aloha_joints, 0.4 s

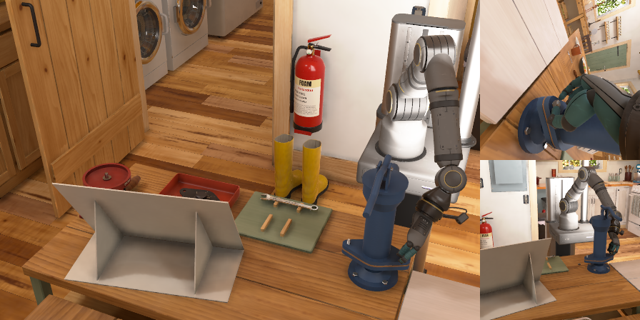R joints -25 30 2 112 100 -38 -90, 509 97 78, 2 -40 -92, 100 -7 6, 9, tips 14 23 90, 15 54 91, 6 36 58. Torso joints 565. Base. Camera 1646 207 1035, -77 -36 -53, -41 91 -2
[-0.430, 0.527, 0.030, 1.959, 1.745, -0.660, -1.576, 0.12, 0.014, 0.023, 0.090, 0.015, 0.054, 0.091, 0.006, 0.036, 0.058, 0.565, 0.000, 0.000, 0.000]

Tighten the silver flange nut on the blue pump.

[-0.257, 0.425, 0.069, 2.173, 0.683, -0.336, -1.385, 0.09, 0.014, 0.023, 0.090, 0.015, 0.050, 0.091, 0.005, 0.036, 0.063, 0.565, 0.000, 0.000, 0.000]
